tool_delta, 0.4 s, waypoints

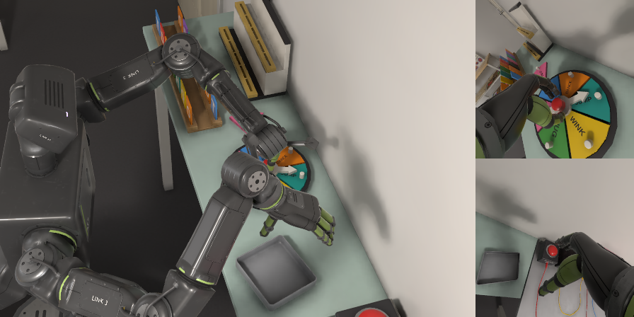R 137 1156 810, 0 100 0, 100 0 7, 96, tips 15 -12 123, 21 106 124, 4 106 125, -13 107 122, -28 104 102. L 112 1422 1207, 0 100 0, 2 0 -100, 39, tips 16 -20 124, 24 -73 125, 6 -73 125, -10 -40 60, -21 -39 55. Camera 1478, 2 76 65, 100 -2 0

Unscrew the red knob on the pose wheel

R500500500500500500500 L500500500499499599501t500501500i500499500m500499500r500500504l500500504
